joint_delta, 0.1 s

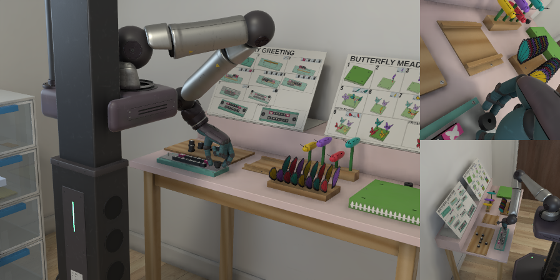R joints 41 82 44 126 49 -82 -21, 388 -57 36, 0 0 -100, 49 -87 0, 29, tips 15 25 125, 23 69 125, 6 69 126, -10 40 66, -21 39 60. Torso joints 770. Base. Camera -1005 -1055 589, 77 57 -27, 60 -80 2

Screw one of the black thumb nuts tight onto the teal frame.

R538430381561211676359499t500500500i500500500m500500500r500500499l500500500 B500500500
